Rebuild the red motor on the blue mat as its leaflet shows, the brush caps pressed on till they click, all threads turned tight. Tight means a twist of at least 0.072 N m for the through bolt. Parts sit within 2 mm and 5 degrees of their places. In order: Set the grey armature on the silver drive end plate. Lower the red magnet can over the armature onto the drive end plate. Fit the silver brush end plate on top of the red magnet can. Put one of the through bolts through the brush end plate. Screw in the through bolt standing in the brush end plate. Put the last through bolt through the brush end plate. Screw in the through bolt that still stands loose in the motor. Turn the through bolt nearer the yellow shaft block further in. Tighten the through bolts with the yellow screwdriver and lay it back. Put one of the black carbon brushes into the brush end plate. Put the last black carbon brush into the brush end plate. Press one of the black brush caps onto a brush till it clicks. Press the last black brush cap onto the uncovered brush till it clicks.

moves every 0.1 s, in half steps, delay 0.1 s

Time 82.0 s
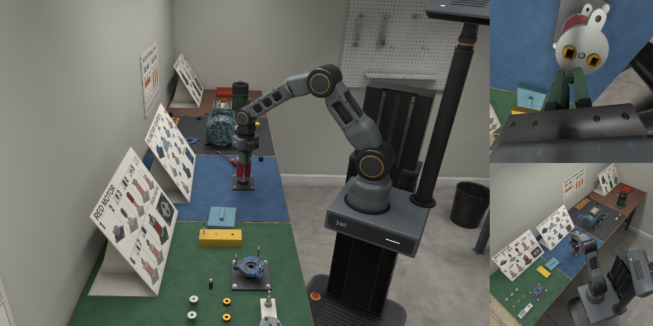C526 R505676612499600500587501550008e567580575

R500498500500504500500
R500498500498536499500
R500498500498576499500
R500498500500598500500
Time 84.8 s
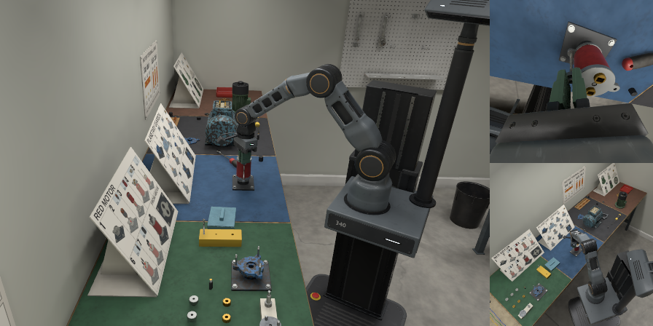C526 R505676612500600500471500596008e567580575

R501498498499600502500
R501498498498566499500
R501498498498526499500
hold
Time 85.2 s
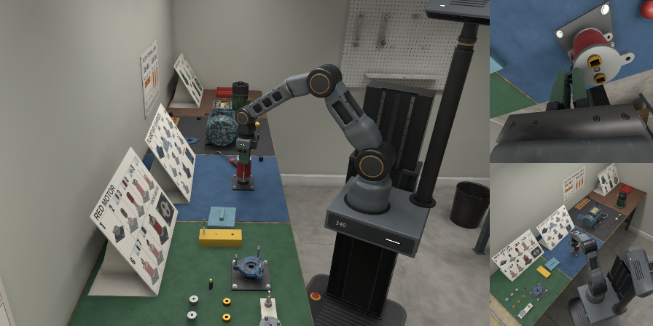C526 R505676612500600500530500595008e567580575

hold
hold
R501498498500498500510
R501498498500498500506
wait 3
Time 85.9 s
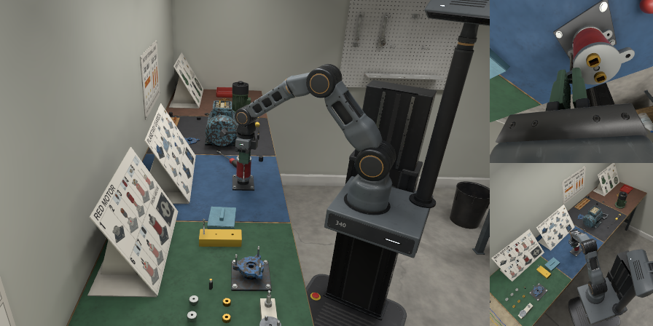C526 R505676612500600500530500595012e567580575

hold
R499500502500498500500
R500500500500464500500
R500500500500422500500
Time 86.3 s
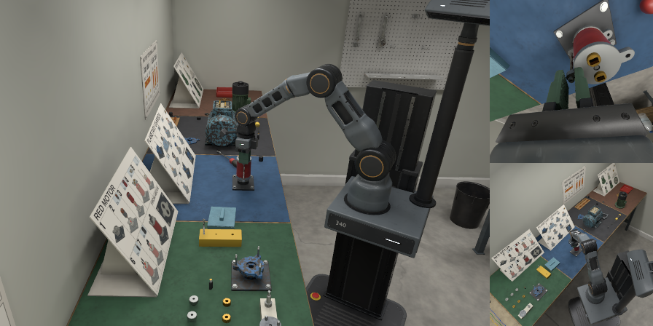C526 R505676612500600500519500598014e567580575

R500500500500402500500
R500500500500398500500
R500500500500398500500
R500500500502398501500
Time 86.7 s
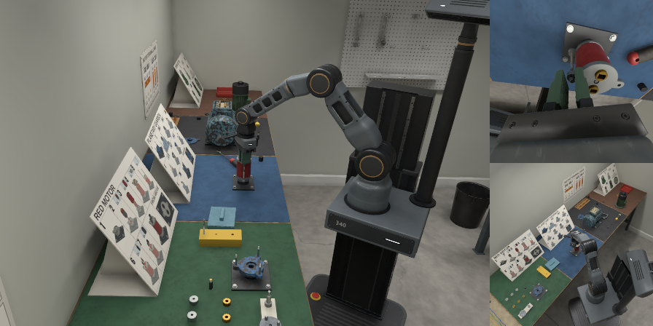C526 R505676612500600499445500584014e567580575

R500500500503398500500
R500500500501396498500
R500500500500396500500
R500500500500398500500
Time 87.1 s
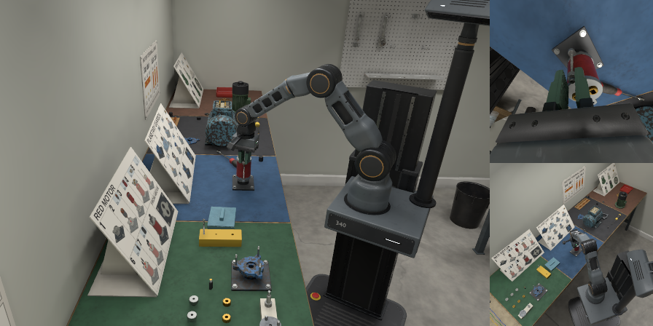C526 R505676612499600500402500520014e567580575

R500500500501398498500
R500500500501398498500
R500500500500396500500
R500500500500396500500
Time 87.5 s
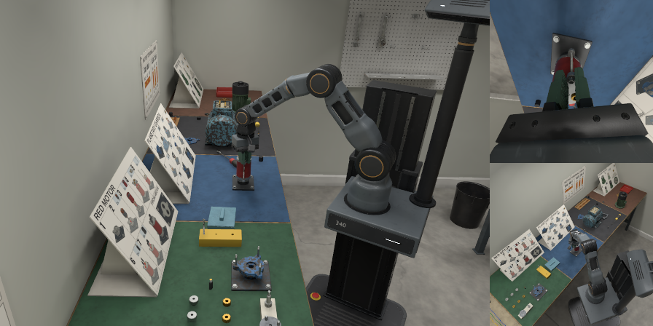C526 R505676612500600500417500444014e567580575

R500500500500398500500
R500500500500398500500
R500498500501398498500
R500500500501398498500
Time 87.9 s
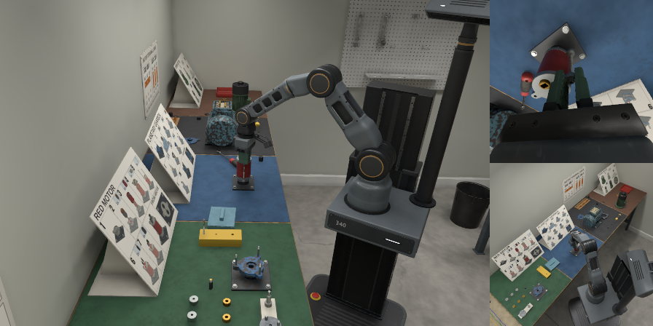C526 R505676612500600500481500402014e567580575

R500500500500398500500
R500500500500398500500
R500500500502396501500
R500500500502396501500
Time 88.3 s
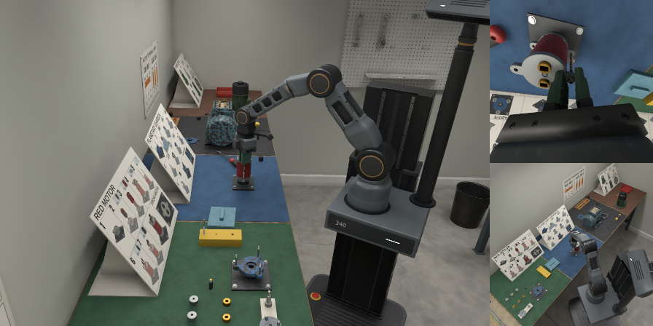C526 R505676612500600500557500418014e567580575

R500498500501398498500
R500500500501398498500
R500500500500396500500
R501500498500396500500
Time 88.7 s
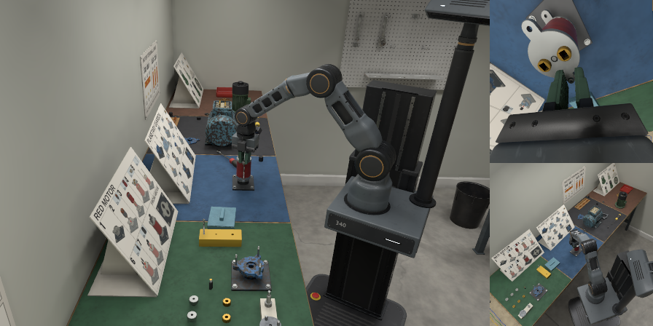C526 R505676612500600500599500483014e567580575

R500500500500398500500
R500500500500400500500
R500500500500432500500
hold
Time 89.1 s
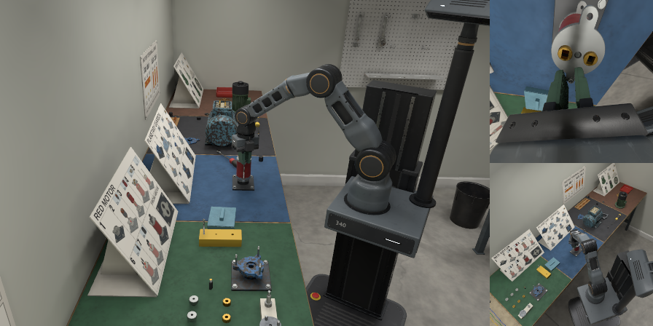C526 R505676612500600499587501550014e567580575

R500500500502496501500
R500500500500500500486
hold
hold
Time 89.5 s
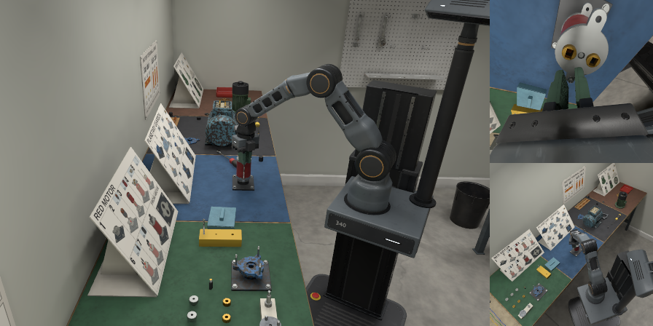C526 R505676612500600499587501550013e567580575

hold
hold
hold
R500500500500502500500
R500500500500536500500
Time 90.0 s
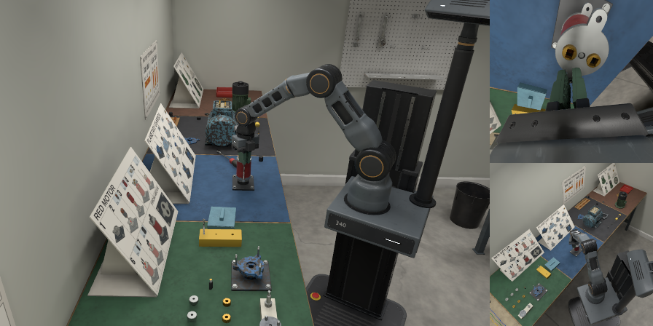C526 R505676612500600499587501550008e567580575

R500500500500578500500
R500500500500598500500
R500500500500602500500
R502500501500602500500
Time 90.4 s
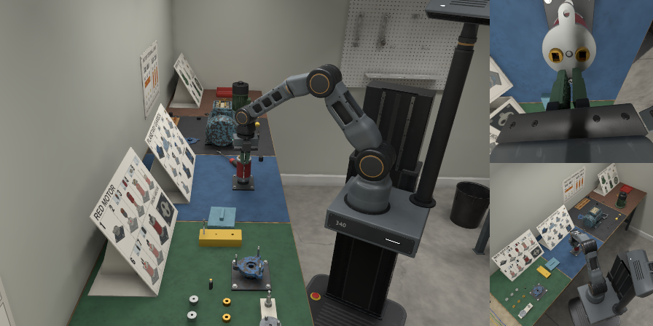C526 R505676612500600500600500494008e567580575

R502500501500602500500
R503500500500602500500
R503500500499604502500
R503500500499604502500
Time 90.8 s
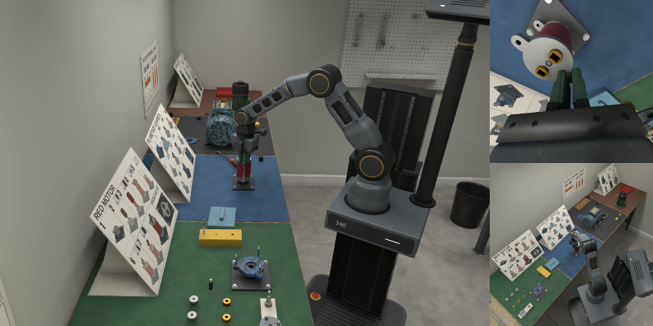C526 R504676612500600500566500425008e567580575

R503498500498602499500
R503498500498602499500
R503498500500602500500
R503498500500604500500
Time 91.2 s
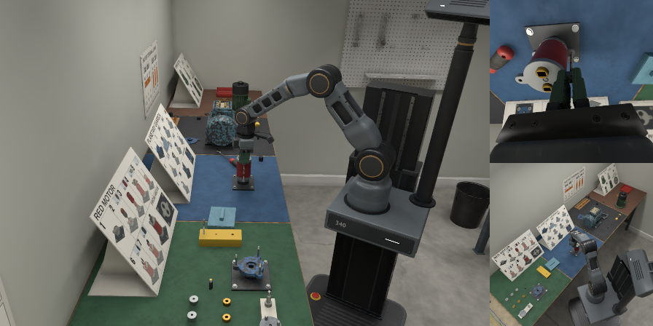C526 R504676612499600500493500400008e567580575

R504498498497604500500
R503498497497602500500
R503498497500602500500
R503498497500604500500
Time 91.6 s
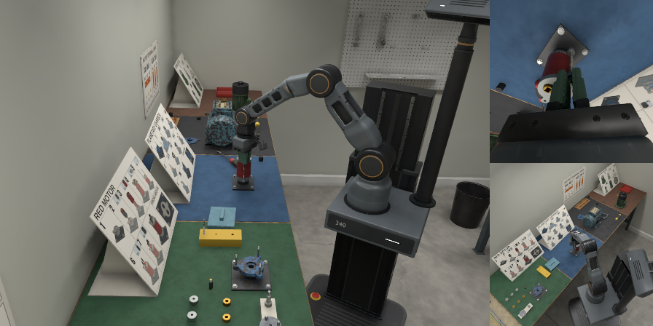C526 R504676612500600500418500443008e567580575

R503498497497604500500
R503498497497602500500
R503498497499602502500
R501498498499604502500
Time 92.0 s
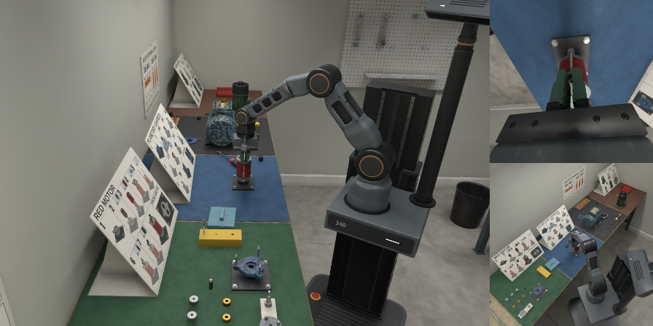C526 R505676612500600500400500508008e567580575

R501498498497604500500
R501498498498602499500
R501498498500602500500
R500498497499604502500
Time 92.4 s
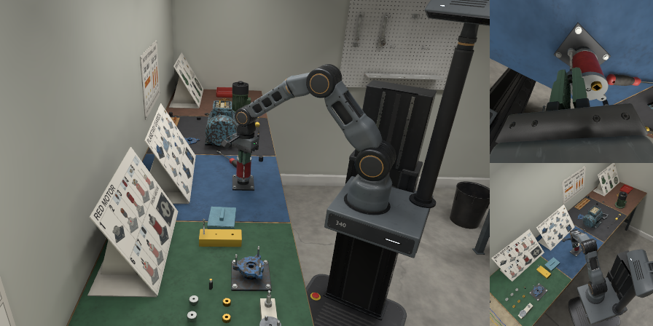C526 R505676612500600500444500583008e567580575

R500498497499604502500
R500498497500602500500
R500498497499600502500
R501498498499566502500
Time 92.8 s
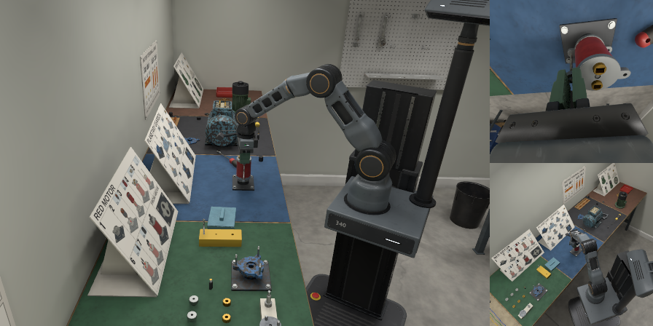C526 R505676612500600500519500598008e567580575

R500498500500526500500
hold
hold
hold
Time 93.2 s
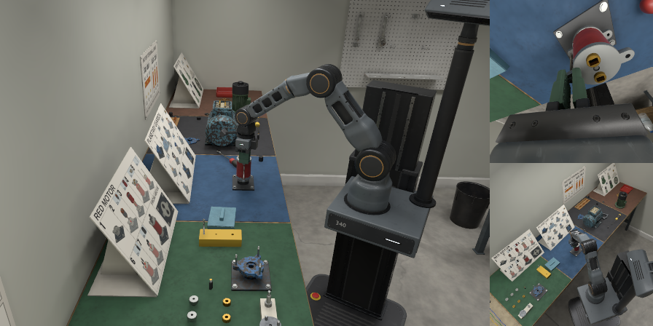C526 R505676612500600500530500596008e567580575

hold
hold
hold
R500496500
hold
hold
R500496500500500500510
R500496500500500500506
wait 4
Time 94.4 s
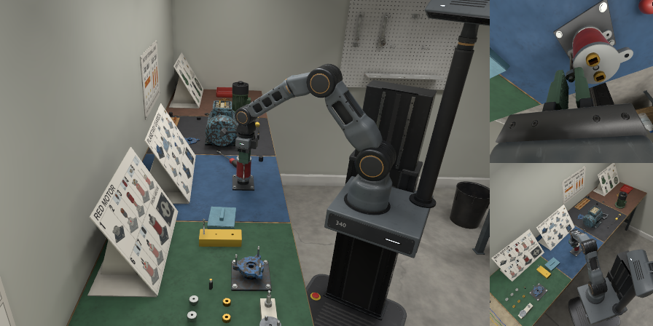C526 R505675612500600500530500596014e567580575

R501502498500484500500
R501502498500444500500
R500500500500410500500
R500500500500398500500
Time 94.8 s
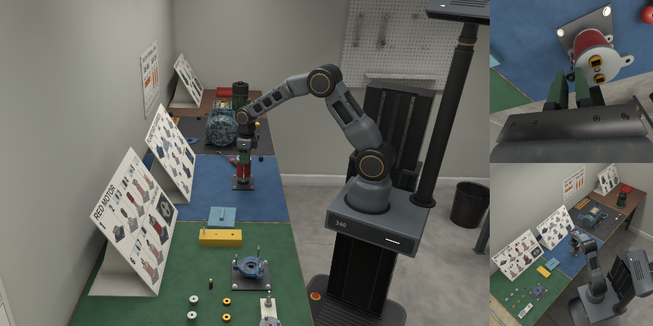C526 R505676612499600500501500600014e567580575

R500500500501396498500
R500500500501398498500
R500500500500398500500
R500500500500398500500
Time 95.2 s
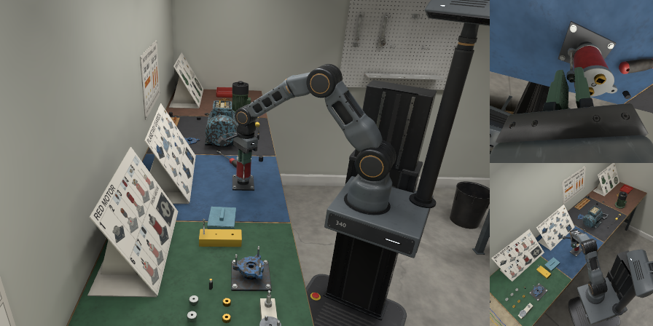C526 R505676612500600500430500571014e567580575

R500500500500398500500
R500500500500396500500
R500500500500396500500
R500498500501398498500
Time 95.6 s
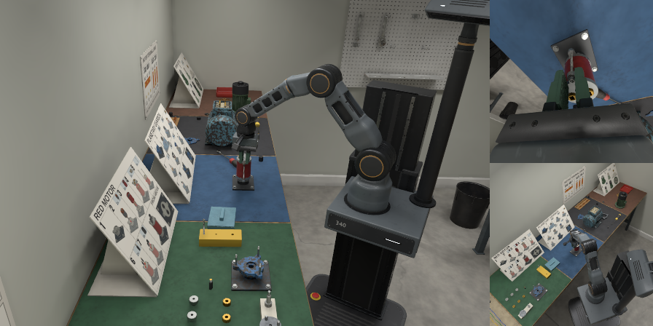C526 R505676612500600499400499490014e567580575

R500498500501398498500
R500500500500396500500
R500500500500396500500
R500500500500398500500
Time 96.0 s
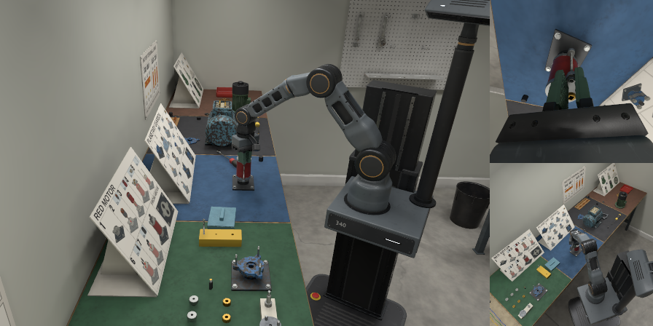C526 R505676612500600500430500429014e567580575

R500500500500398500500
R500500500500398500500
R500500500502398501500
R501500498503396500500
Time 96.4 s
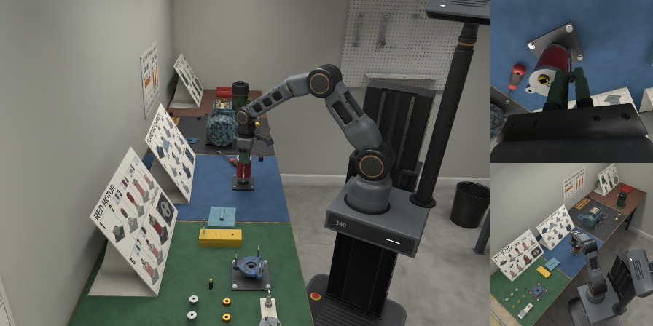C526 R505676612500600499500499400014e567580575

R501500498501396498500
R500500500500398500500
R499500502500398500500
R500500500500398500500
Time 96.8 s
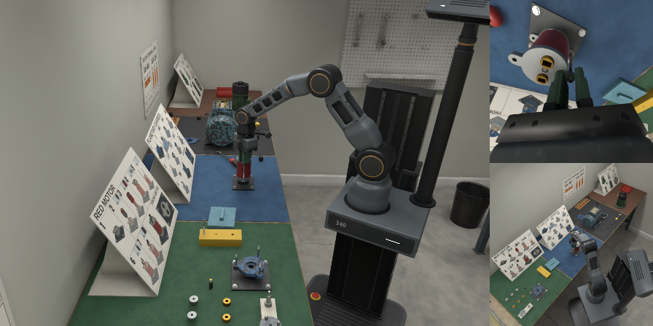C526 R505676612500600500572500430014e567580575

R500500500500398500500
R500500500503398500500
R500500500503396500500
R501500498500396500500
